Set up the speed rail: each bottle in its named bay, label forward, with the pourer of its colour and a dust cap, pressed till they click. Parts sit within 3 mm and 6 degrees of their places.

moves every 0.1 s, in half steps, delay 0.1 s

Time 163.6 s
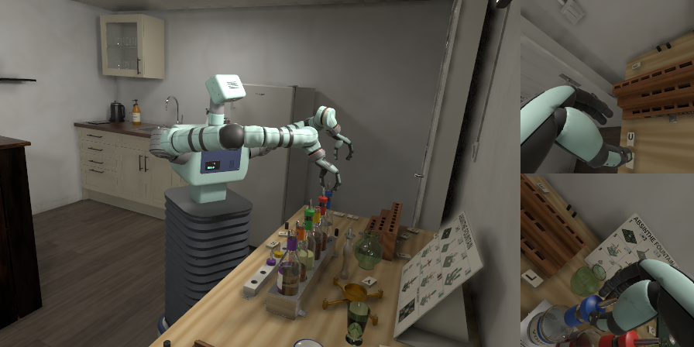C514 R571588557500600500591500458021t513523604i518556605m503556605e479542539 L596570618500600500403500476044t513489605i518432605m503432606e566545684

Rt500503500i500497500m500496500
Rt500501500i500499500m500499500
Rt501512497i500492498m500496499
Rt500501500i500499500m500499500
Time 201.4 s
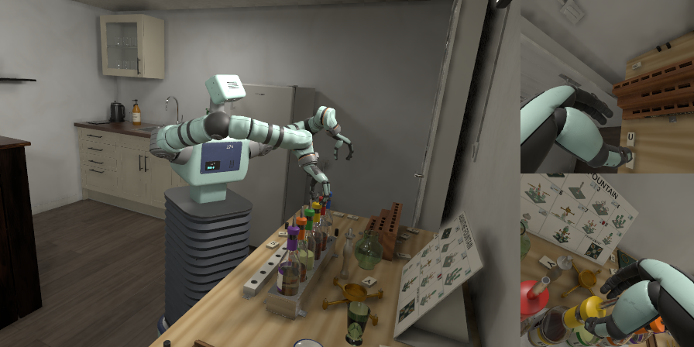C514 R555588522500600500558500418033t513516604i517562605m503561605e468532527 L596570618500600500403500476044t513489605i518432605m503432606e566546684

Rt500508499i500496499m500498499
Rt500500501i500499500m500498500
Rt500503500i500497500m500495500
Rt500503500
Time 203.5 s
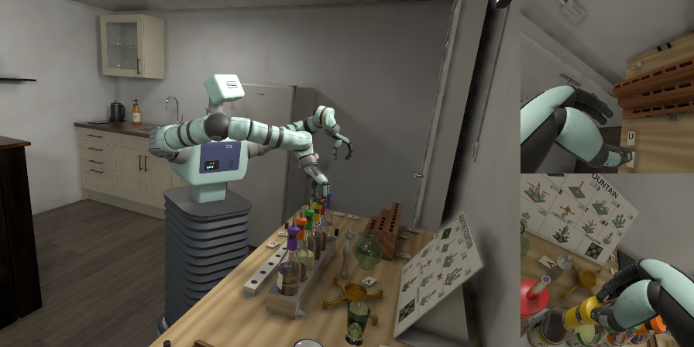C514 R556589521500600500557499418009t513528604i518550605m503548603e469533528 L595570619501600500403501476044t513489605i518432605m503432606e566545684

R499522498t500503500i500499500m500501502
R497512499t500502500i500500499
R496504500t500499500i500502500m500504502
R494496501t500494500i500507500m500509502
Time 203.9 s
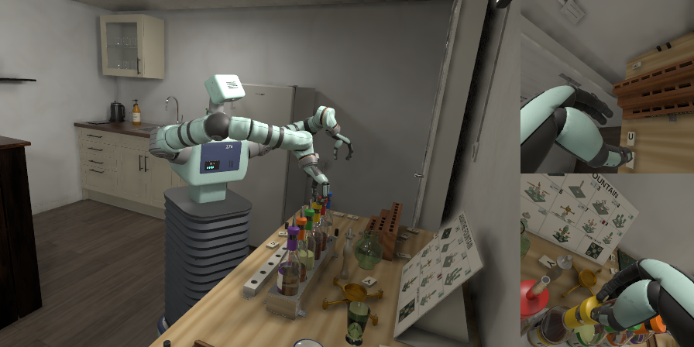C514 R556589521500600500558500418009t513528604i518550604m503548603e469533527 L596570618500600500403500476044t513489605i518432605m503432606e566546684

R493494504t500490501i500510501m500510502
Rm500510501
Rt500494500m500505500
hold
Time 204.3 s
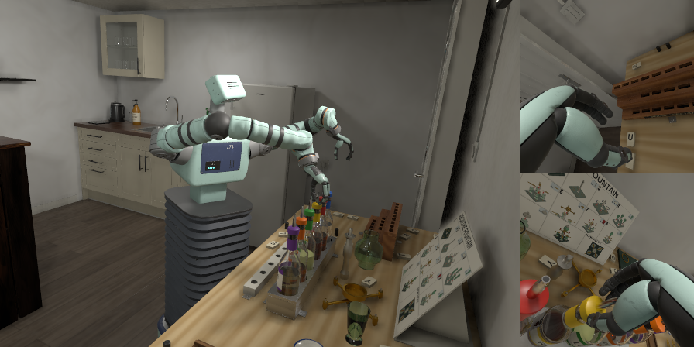C514 R555588522500600500558500418028t513519605i518560605m503560605e468532527 L596570618500600500403500476044t513489605i518432605m503432606e566546684

hold
hold
R497486499
R497470499
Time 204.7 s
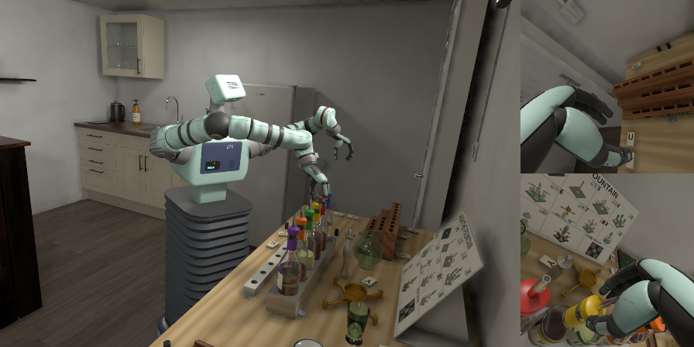C514 R555587522500600500558500418030t513518604i518560605m503560605e468531527 L596570618500600500403500476044t513489605i518432605m503432606e566546684

R496448500
R496430500
R496422500
R497424502
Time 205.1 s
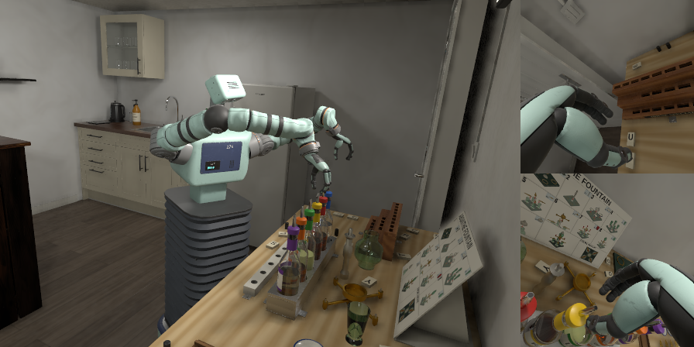C514 R555574522500600500558500418030t513518604i518560605m503560605e467525530 L596570618500600500403500476044t513489605i518432605m503432606e566546684

R497442502
R497464499
R497480499
hold
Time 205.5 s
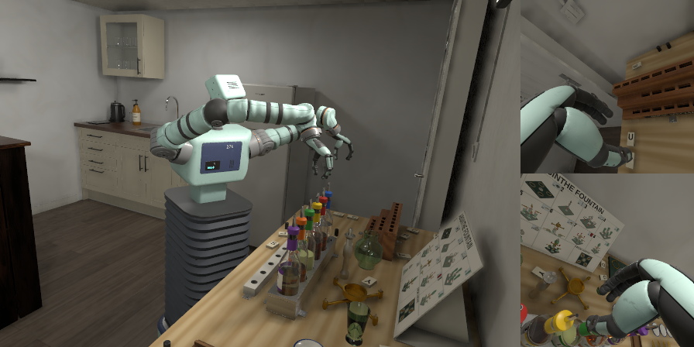C514 R555565522500600500558500418030t513518604i518560605m503560605e467522532 L596570618500600500403500476044t513489605i518432605m503432606e566546684

hold
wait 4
R493496500
hold
R496498500
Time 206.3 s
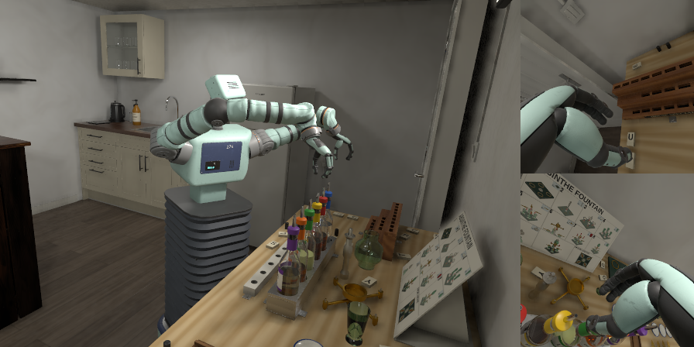C514 R555565522500600500557500418030t513518604i518560605m503560605e466521532 L596570618500600500403500476044t513489605i518432605m503432606e566546684

hold
B500501501
B499508510
B498520527
